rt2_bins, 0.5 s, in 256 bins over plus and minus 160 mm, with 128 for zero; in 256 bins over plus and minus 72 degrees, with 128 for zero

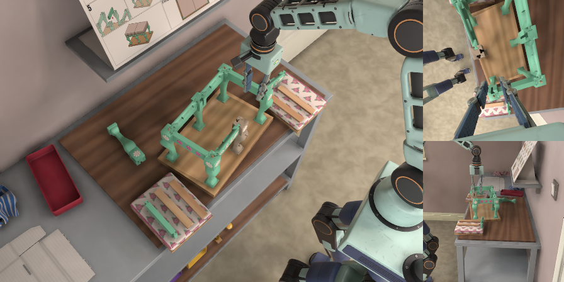R 513 -85 1013, 1 0 -100, 100 -6 1, 33. Base. Camera 200 617 1966, 28 -44 -85, -82 -57 2

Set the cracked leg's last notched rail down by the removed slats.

0 117 234 127 129 129 133 193 128 128 128
